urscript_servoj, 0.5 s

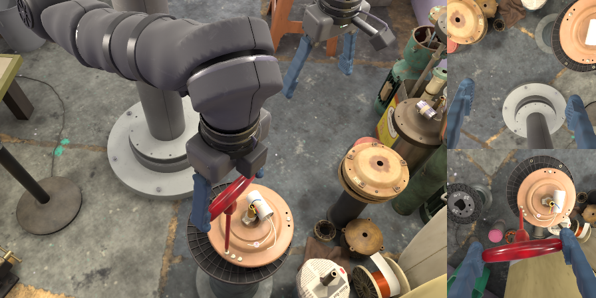R joints 49 8 -16 64 74 -142 -121, 655 -232 838, 0 0 -100, -13 99 0, 103. L joints 53 16 -58 81 95 -127 82, 562 73 807, 0 0 -100, -23 -97 0, 124. Camera 833 -390 1316, -42 35 -83, 64 77 0
servoj([0.8601, 0.1397, -0.2725, 1.1088, 1.2851, -2.4791, -2.1140]) # right
rq_move(44) # right
servoj([0.9183, 0.2722, -1.0050, 1.4182, 1.6659, -2.2083, 1.4396]) # left
rq_move(0) # left

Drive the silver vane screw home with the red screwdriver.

servoj([0.8392, 0.1315, -0.2607, 1.1152, 1.2328, -2.4362, -1.9676]) # right
rq_move(63) # right
